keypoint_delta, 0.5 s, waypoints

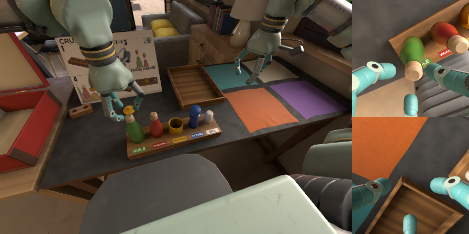R 274 274 432, 0 100 0, -96 0 -28, 54, tips 0 -35 147, 30 18 147, -31 17 147. L -151 278 262, 0 100 0, 95 0 30, 41, tips 0 29 146, 25 -14 147, -25 -14 147. Base. Head -16 50. Camera 474, 0 77 64, 100 0 0

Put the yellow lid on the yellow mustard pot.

R500500500504500502496500499t500500500i501500500m500500500 L456508594495500521505501482t500499500i500500500m500500500 B500500500
